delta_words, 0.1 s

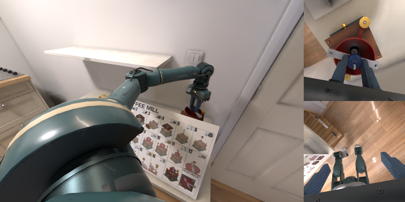R 382 138 -12, 0 100 0, 54 0 -84, 110. L 233 372 481, 0 100 0, -41 1 91, 29. Base. Head 57 34. Camera 556, 0 56 83, 100 0 0

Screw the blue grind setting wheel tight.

R right 0 L right 1 down 1 tipaway 0 open 15 B500500500
